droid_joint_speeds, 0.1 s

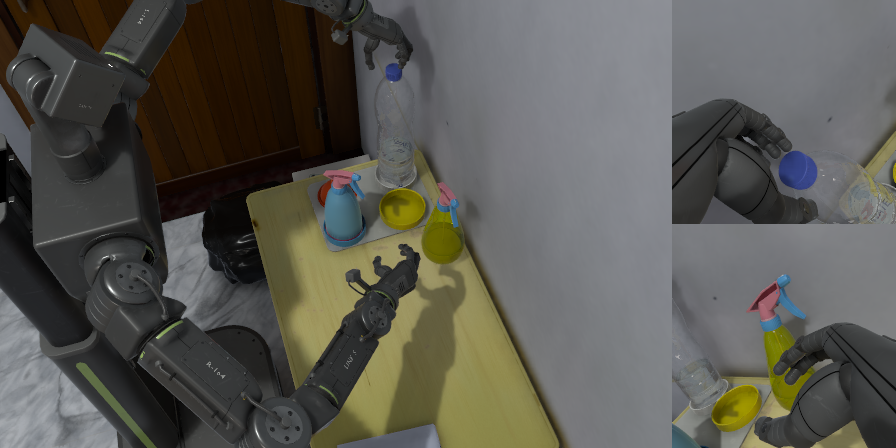R joints 56 56 -86 102 11 0 123, 530 -92 874, 1 88 -47, 100 4 9, 38, tips 12 14 104, 20 65 105, 5 65 105, -8 34 56, -17 33 50. L joints 121 45 -119 86 96 -52 28, 628 227 1073, -1 0 -100, -97 23 1, 47, tips 13 -9 104, 17 -67 106, 4 -69 106, -10 -63 102, -24 -67 92. Torso joints 694. Base. Camera 316 -849 2083, 9 58 -81, 96 -26 -8

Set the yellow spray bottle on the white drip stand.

[0.97, -0.43, -0.55, 0.28, 0.56, -1.49, -0.21, 0.52, 0.000, 0.000, 0.000, 0.000, 0.000, 0.000, 0.000, 0.000, 0.000, 0.000, 0.000, 0.000, 0.000, 0.000, 0.000, 0.45, 0.65, -0.17, 0.89, -0.20, -0.18, 0.24, 0.41, 0.000, 0.000, 0.000, 0.000, 0.000, 0.000, 0.000, 0.000, 0.000, 0.000, 0.000, 0.000, 0.000, 0.000, 0.000, 0.003, 0.000, 0.000, 0.00]
